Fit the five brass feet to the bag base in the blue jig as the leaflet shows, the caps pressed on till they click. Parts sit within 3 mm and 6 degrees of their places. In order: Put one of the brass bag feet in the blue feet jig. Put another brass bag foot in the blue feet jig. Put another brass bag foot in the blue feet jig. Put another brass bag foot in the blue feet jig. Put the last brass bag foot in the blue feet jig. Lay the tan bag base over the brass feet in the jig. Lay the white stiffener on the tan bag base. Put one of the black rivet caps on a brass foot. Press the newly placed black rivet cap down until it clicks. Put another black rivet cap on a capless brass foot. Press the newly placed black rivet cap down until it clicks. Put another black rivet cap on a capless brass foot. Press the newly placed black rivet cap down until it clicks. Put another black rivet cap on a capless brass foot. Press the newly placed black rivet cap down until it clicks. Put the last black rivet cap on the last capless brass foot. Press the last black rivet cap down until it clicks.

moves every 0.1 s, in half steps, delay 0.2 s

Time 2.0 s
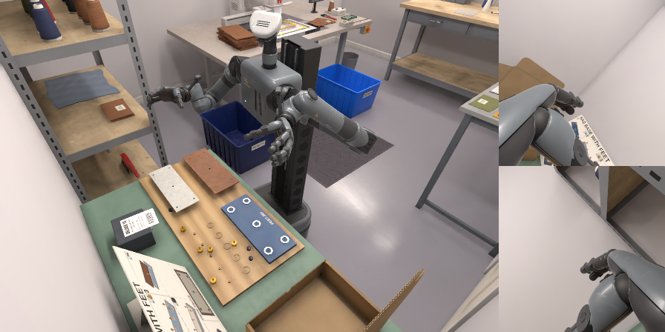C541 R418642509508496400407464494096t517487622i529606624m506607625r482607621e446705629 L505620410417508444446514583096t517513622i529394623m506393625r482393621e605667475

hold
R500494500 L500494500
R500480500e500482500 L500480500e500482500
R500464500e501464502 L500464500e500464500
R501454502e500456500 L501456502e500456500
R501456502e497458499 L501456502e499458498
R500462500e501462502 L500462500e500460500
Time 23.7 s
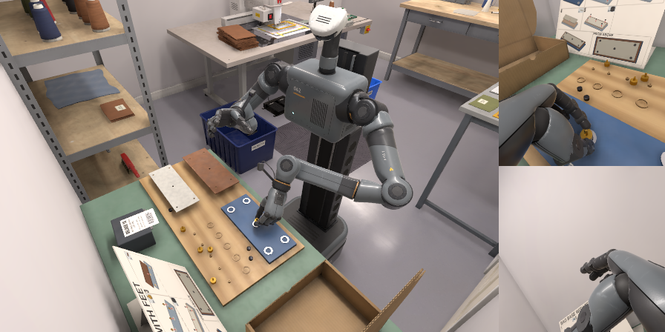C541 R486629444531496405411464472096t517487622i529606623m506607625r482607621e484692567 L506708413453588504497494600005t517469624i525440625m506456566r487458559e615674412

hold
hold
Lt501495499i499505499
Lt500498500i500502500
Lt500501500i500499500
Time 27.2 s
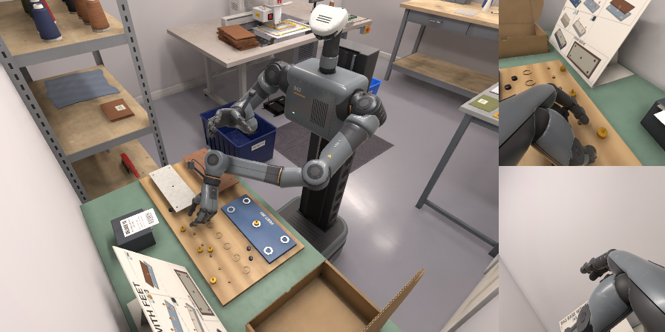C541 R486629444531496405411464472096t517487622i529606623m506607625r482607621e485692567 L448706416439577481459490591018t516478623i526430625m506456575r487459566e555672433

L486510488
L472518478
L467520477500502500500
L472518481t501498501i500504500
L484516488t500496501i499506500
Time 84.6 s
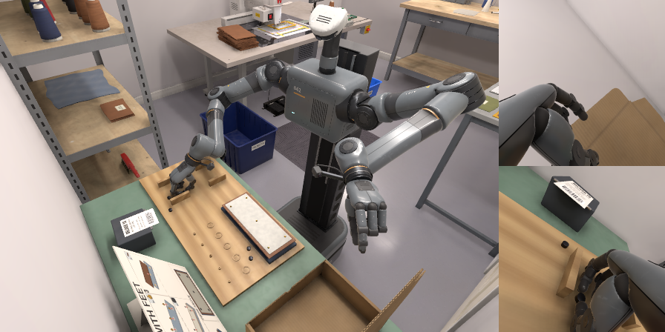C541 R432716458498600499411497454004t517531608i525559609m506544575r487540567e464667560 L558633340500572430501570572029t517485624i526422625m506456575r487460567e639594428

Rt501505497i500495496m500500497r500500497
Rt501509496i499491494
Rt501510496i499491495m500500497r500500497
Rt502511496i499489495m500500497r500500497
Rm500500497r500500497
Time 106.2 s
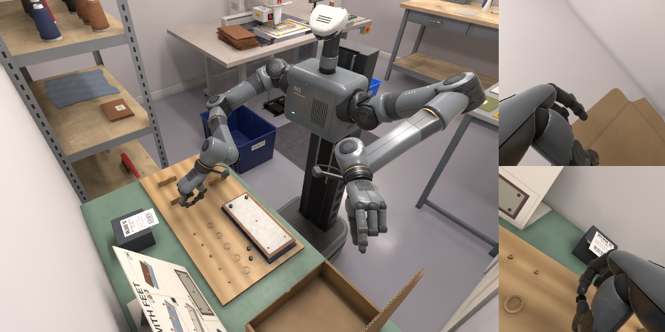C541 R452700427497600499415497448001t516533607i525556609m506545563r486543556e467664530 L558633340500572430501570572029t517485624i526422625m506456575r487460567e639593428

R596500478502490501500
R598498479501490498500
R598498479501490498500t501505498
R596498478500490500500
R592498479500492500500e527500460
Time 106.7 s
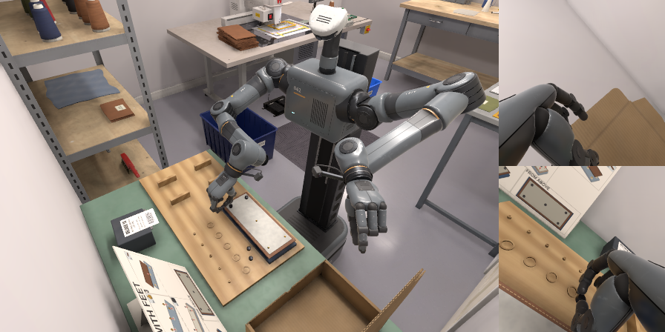C541 R476700422497600499419497442002t518532607i525556609m506545563r486543556e472665523 L558633340500572430501570572029t517485624i526422625m506456575r487460567e639594428

R585500481500492500500
R566508486
R545512488
R521508494
hold
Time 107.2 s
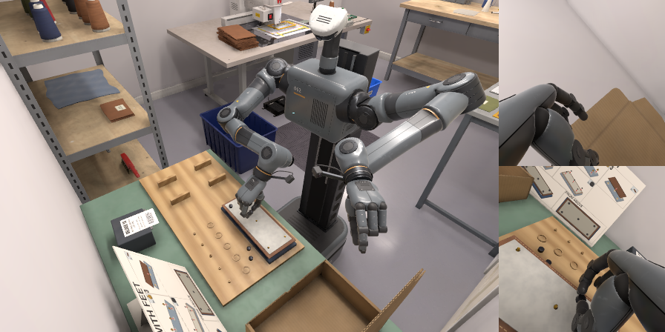C541 R501700416497600499423497436002t517532607i525556609m506545563r486543556e481667512 L558633340500572430501570572029t517485624i526422625m506456575r487460567e639594428

hold
hold
hold
R503516497500498497500
R504532495
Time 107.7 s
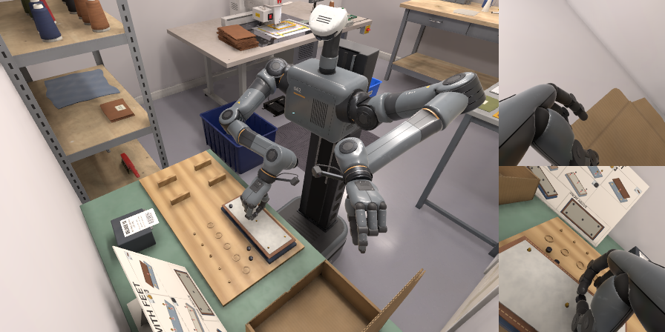C541 R502701415497600499423497436002t517532607i525556609m506545563r486543556e481667511 L558633340500572430501570572029t517485624i526422625m506456575r487460567e639594428

R503530497
R501518498
R500514500
R500512500
hold
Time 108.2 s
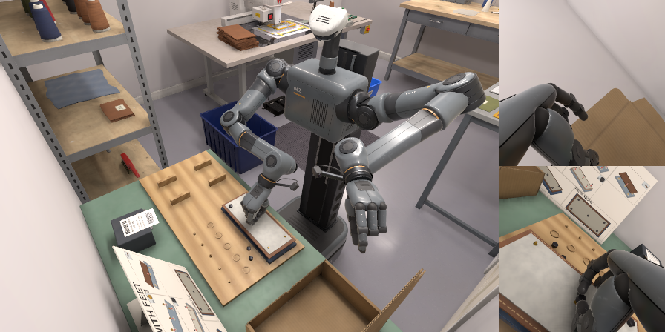C541 R503707415499600499424498435002t517532607i525556609m506545563r486543556e482669512 L558633340500572430501570572029t517485624i526422625m506456575r487460567e639594428

hold
hold
R500502500t501502499i500497498
Rt499500500i500499500
R500498500t500499500i500501500
R500494500t500498500i500502500
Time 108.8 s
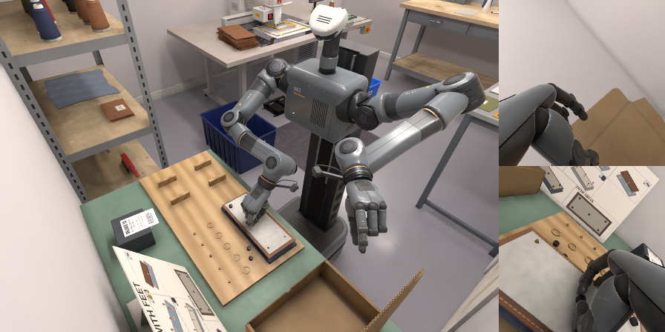C541 R503708414499600498424498435002t517532607i525556609m506545563r486543556e482670512 L558633340500572430501570572029t517485624i526422625m506456575r487460567e639594428

R500488500i500503500
R500484503t500497500i500503500
R503484508t500498500i500505500m500499503r500499503
R508488512t500500501m500500506r500498506e493492502
R511496515t501501501m500500506r500497507
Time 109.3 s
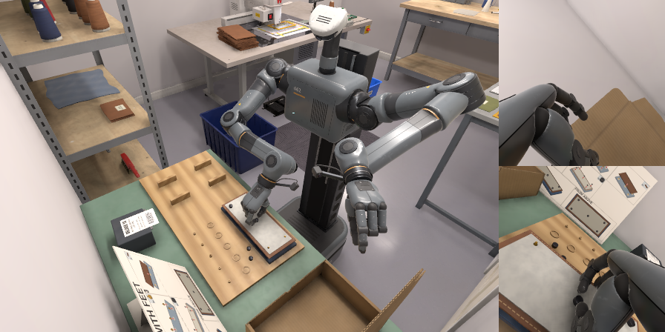C541 R503706415499600498424498435006t517529607i525559609m506545563r486543556e482669512 L558633340500572430501570572029t517485624i526422625m506456575r487460567e639594428

R511504518m500500506r500498506
R508512515m500500505r500499504
R503514505m500499504
R500516500r500500502
R500518500
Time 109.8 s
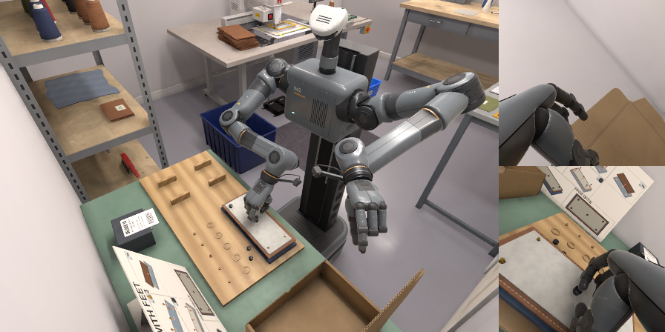C541 R505706418499600498424498435008t517529608i525563609m506544572r487540565e481670514 L558633340500572430501570572029t517485624i526422625m506456575r487460567e639594428

R502522501m500500501
R502526501
R502526501
Ri500502504
Ri500502505
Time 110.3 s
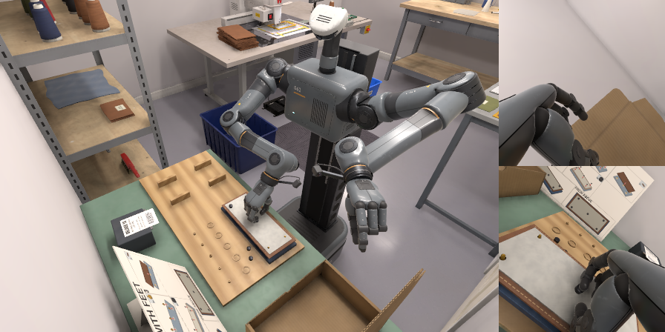C541 R505708418498600497424496436007t517529608i525562606m506543575r487540567e481671514 L558633340500572430501570572029t517485624i526422625m506456575r487460567e639594427

Ri500503506
R500518503t500498500i501506506
R500500503i501507506
R502480501i501508506
R498462493503492500500
R495454485501484498500i500501500
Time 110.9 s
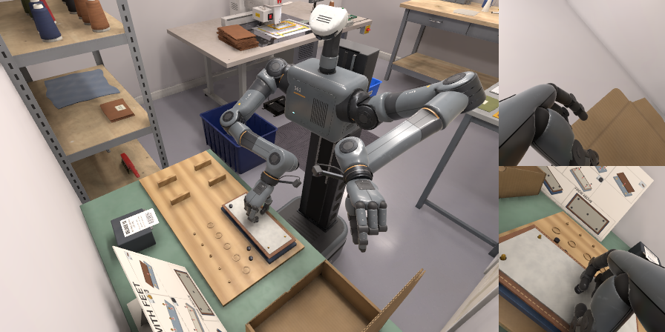C541 R506706419498600498424497435009t517528608i526564610m506544575r487540567e481670514 L558633340500572430501570572029t517485624i526422625m506456575r487460567e639594428

R493470483500474500500i500497497
R493488483500468500500i500497497e481480507
R490498481500464500500i500498498
R490502478500464500500i500499499
R491502476500464500500
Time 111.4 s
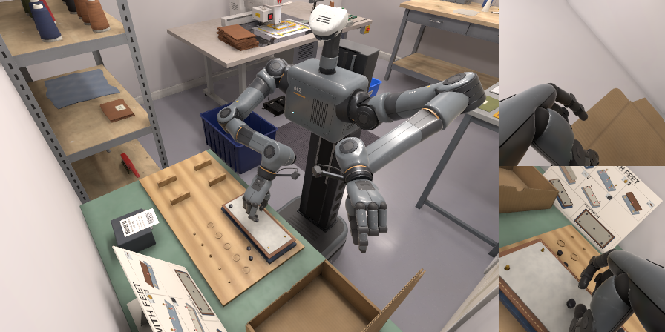C541 R504699414499600498439498421011t517527608i526566610m506544575r487540567e477665514 L558633340500572430501570572029t517485624i526422625m506456575r487460567e639594428

R491502476500464500500
R490502478498466499500
R490502478498466499500
R491502476500464500500
R493502478500464500500
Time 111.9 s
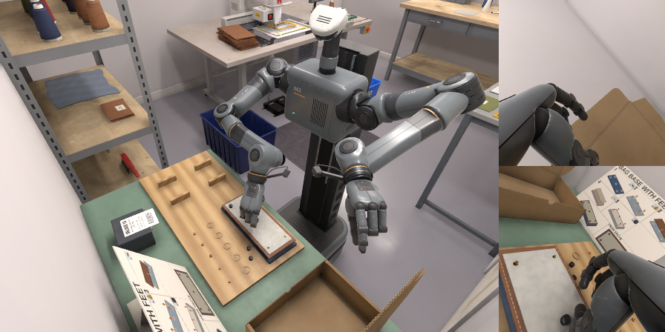C541 R502700409499600498467498406010t517528608i526566609m506544575r487540567e475663515 L558633340500572430501570572029t517485624i526422625m506456575r487460567e639594428

R493502478501464498500
R490502478501466498500
R493502478498466499500e501478487
R491502477498464499500
R490500478500464500500
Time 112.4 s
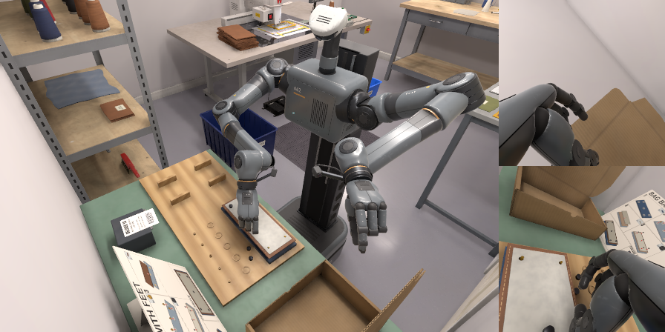C541 R500701402501600499500499400010t517528608i526566609m506544575r487540567e475659513 L558633340500572430501570572029t517485624i526422625m506456575r487460567e639594428

R490500478500464500500
R493502478500466500500
R493502478500466500500
R493506478500466500500
R491510479499470502500
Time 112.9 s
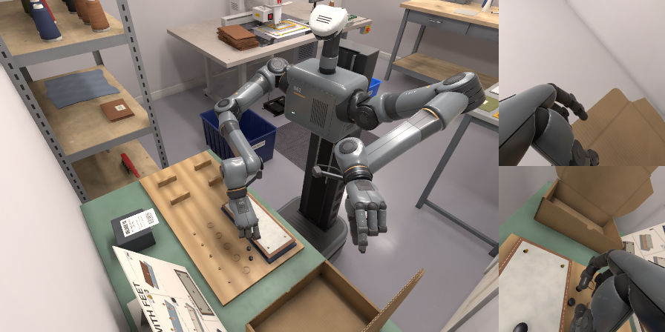C541 R497701396502600499534498406010t517528608i526566609m506544575r487540567e478653507 L558633340500572430501570572029t517485624i526422625m506456575r487460567e639594428

R491520479499482502500
R491528479500494500500
R495520488
hold
hold
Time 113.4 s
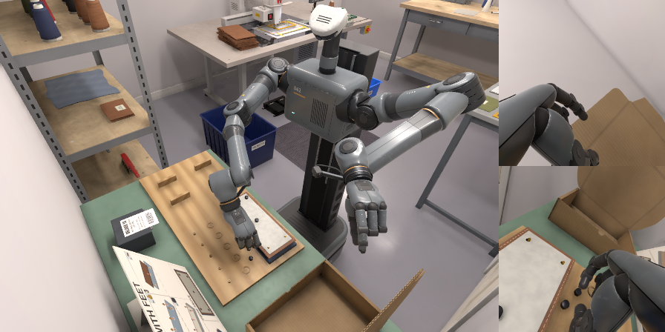C541 R495706389503600499553498415010t517528608i526566609m506544575r487540567e490651496 L558633340500572430501570572029t517485624i526422625m506456575r487460567e639594428

R499500502
R500504500
R504516501499500502500
R506528502
R506530502497500500500
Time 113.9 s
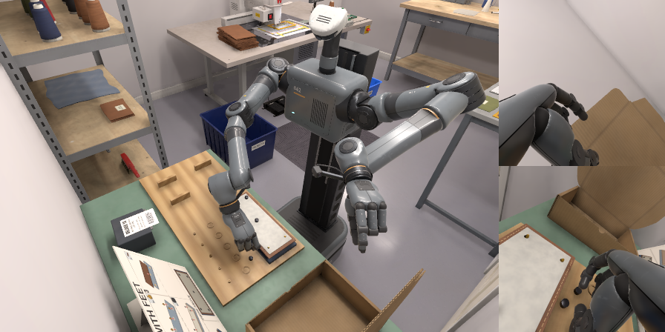C541 R495707389502600499553498415010t517528608i526566609m506544575r487540567e490652496 L558633340500572430501570572029t517485624i526422625m506456575r487460567e639594428

R506526502
R503520503
R502514501
R500512500
R500512500t500502500i500497500
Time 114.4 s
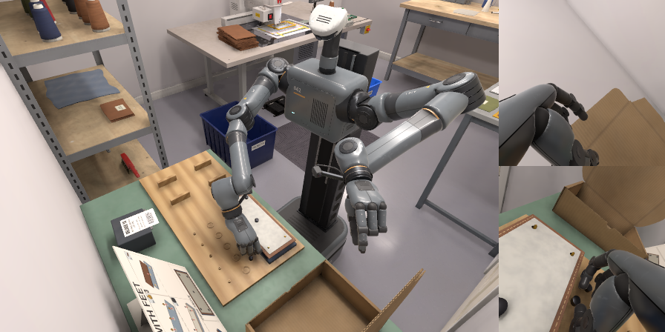C541 R496714390502600497553497415010t517528608i526566609m506544575r487540567e490655497 L558633340500572430501570572029t517485624i526422625m506456575r487460567e639594428

R500508500t500504500i500495500
Ri500495500
R500502500t500503500i500495500
Ri500495500
R500502500t500502500i500495500
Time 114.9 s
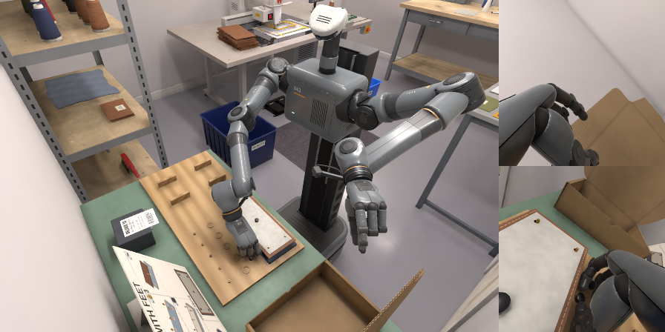C541 R496716389502600497553497415005t517531608i525560609m506544575r487540567e491656496 L558633340500572430501570572029t517485624i526422625m506456575r487460567e639594428

R500504500t500499499i500498499
Rt501504497i500495496m500500498r500500498
Rt501509495i499491493m500500497r500500497
Rt501510495i499491494m500500497r500500497
Rt502511496i499489495m500500497r500500497
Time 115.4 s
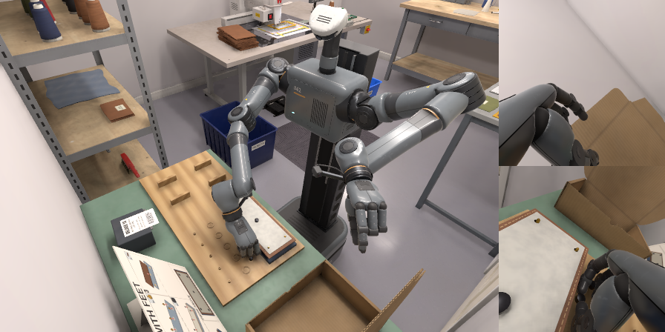C541 R496717389502600497553497415002t517532606i525556608m506544574r487540566e491656496 L558633340500572430501570572029t517485624i526422625m506456575r487460567e639594428

Rm500500497r500500497
R500494500m500500497r500500497
R500486500m500500497r500500497
R500470500
R502454501m500500497r500501497
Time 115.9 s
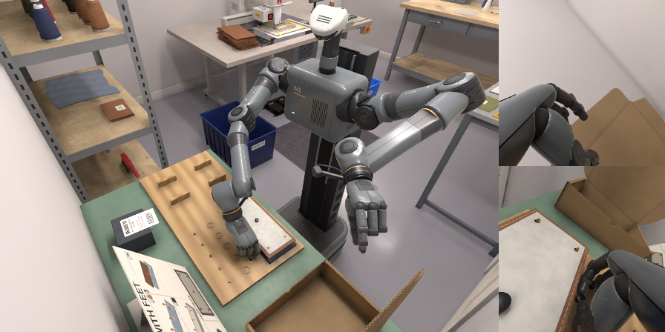C541 R496716389502600497553497415001t517532607i525556609m506544569r487540561e491656497 L558633340500572430501570572029t517485624i526422625m506456575r487460567e639594428

R506440500500502500500e479472506
R510432498500506500500i499490493m500500497
R511452496500518500500m500501498r500501499
R511480499501528498500
R511492499498534499500
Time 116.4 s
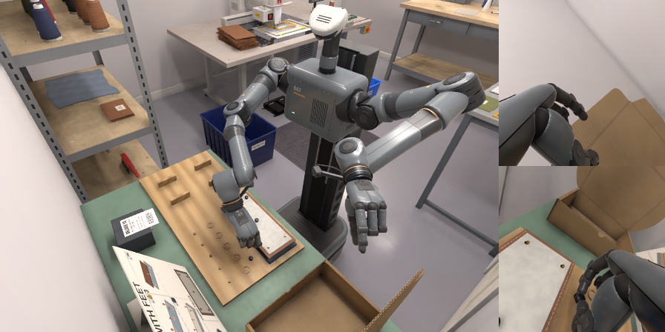C541 R498702389501600497550497413001t517532607i525556609m506544565r487541557e485650499 L558633340500572430501570572029t517485624i526422625m506456575r487460567e639593427

R511494496498536499500
R514496496498534499500
R515498498500534500500
R515498498500534500500r500501499
R517498496500534500500e504498495
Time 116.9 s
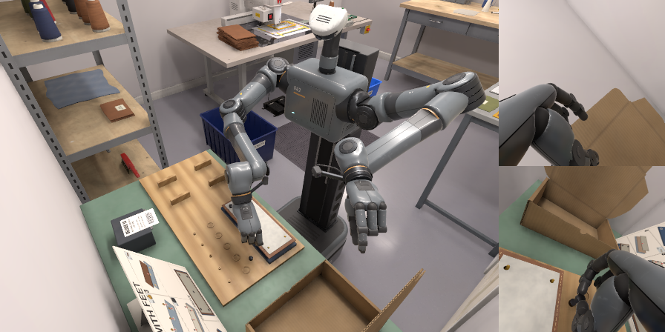C541 R501700388501600497523497403001t517532607i525556609m506545564r487542557e483652502 L558633340500572430501570572029t517485624i526422625m506456575r487460567e639593427

R518498497500536500500
R515498498500536500500
R515500498498532499500
R517502496500530500500
R522506496500520500500
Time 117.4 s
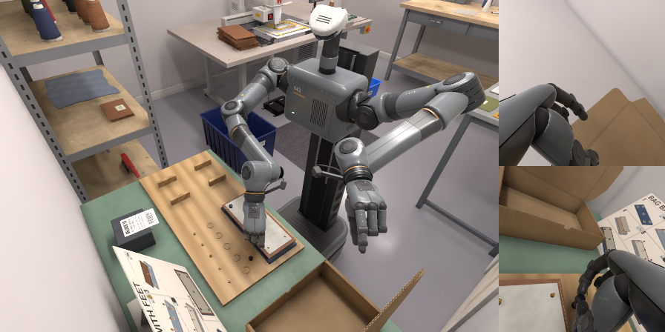C541 R505699388500600497489497401001t517532607i525556609m506545564r486543556e484652500 L558633340500572430501570572029t517485624i526422625m506456575r487460567e639594428

R528510495
R520510499
R508504499
hold
hold
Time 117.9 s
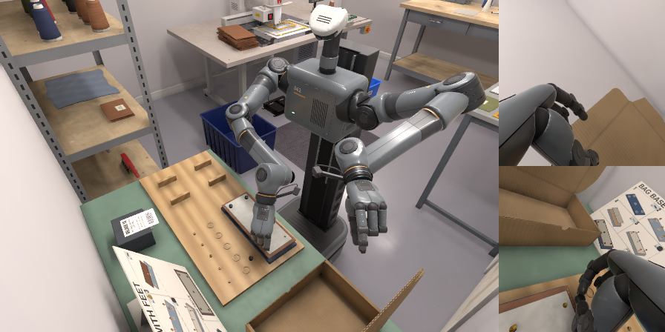C541 R511701386500600497474497403001t517532607i525556609m506545564r486543556e489654498 L558633340500572430501570572029t517485624i526422625m506456575r487460567e639594428

hold
R503516500502502501500
R506530500
R504528498
R503518500
R499514502
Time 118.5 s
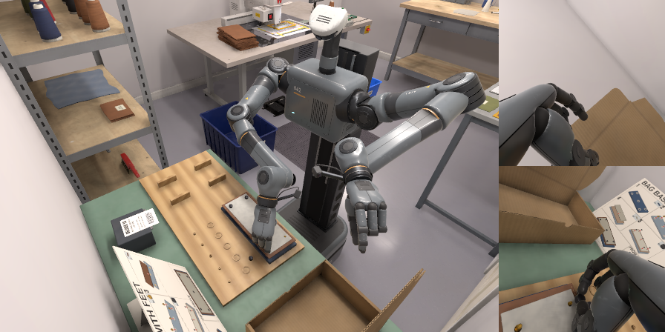C541 R511705386499600498474498404001t517532607i525556609m506545564r486543556e490656497 L558633340500572430501570572029t517485624i526422625m506456575r487460567e639594428

R499512502
hold
R500502500
hold
hold
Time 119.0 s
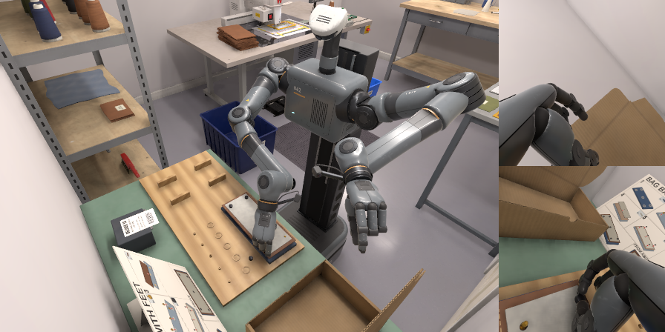C541 R511708386499600498474498404001t517532607i525556609m506545564r486543556e491657497 L558633340500572430501570572029t517485624i526422625m506456575r487460567e639594428

R500500500t502508497i499492495
Rt501503499i500497498
R500498500t500499500i500501500
R500494500
R499488502t500498500i500502500
R500484503t500497500i500502500
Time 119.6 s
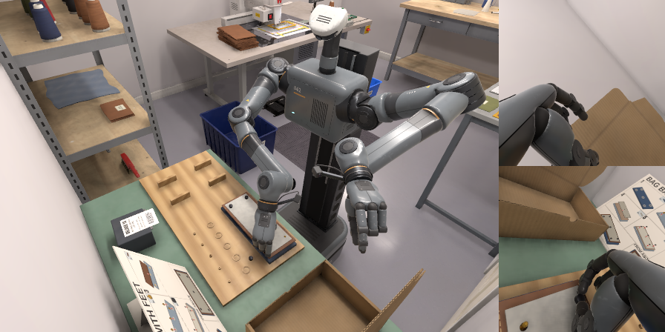C541 R511708386499600498474498404004t517531607i525557609m506545564r486543556e491657497 L558633340500572430501570572029t517485624i526422625m506456575r487460567e639594428

R501484508t500496500i500503500
R501488514t500498500i500505500m500500502r500499502
R501496520t500501500m500500506r500499505
R502504523t501503500m500499507r500500506
R501510514m500499507r500499505
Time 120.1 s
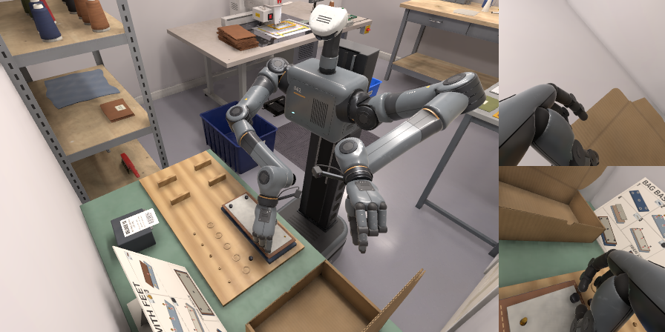C541 R512705388499600498474497404009t516527607i525562609m506545565r487542557e489656498 L558633340500572430501570572029t517485624i526422625m506456575r487460567e639594428

R500514506m500500505r500499505
R500518503r500499504
R500518500t500500501m500500502e500500500
R499522502
R499526502i500501502
